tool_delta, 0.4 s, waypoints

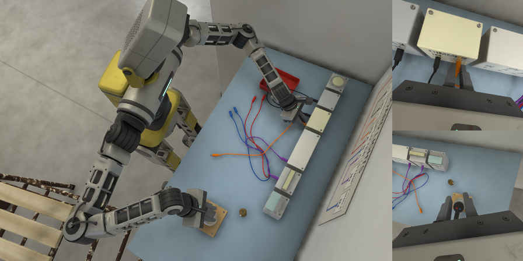R -91 1004 139, 45 89 -5, -12 0 -99, 27. L 288 1228 547, 49 82 -29, -52 1 -86, 11. Base. Camera 1274, -13 91 40, 99 14 0

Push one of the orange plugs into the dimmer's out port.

R501501502500500500500 L501500500500502500489 B500500500
